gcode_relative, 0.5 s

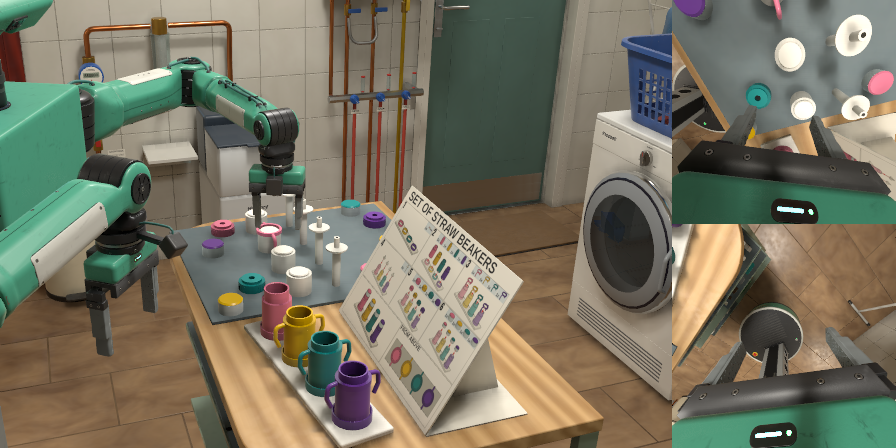R 362 -268 270, 0 0 -100, -21 -98 0, 110. L 467 350 156, 0 -1 -100, 100 -1 0, 74. Base. Camera 737 -1224 873, -8 91 -41, 99 10 2

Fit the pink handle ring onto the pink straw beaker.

T1 G91 G1 X0.0 Y0.3 Z0.1
T2 G91 G1 X-33.1 Y111.1 Z-15.8 A0.0 B-0.4 C19.5 S73.7
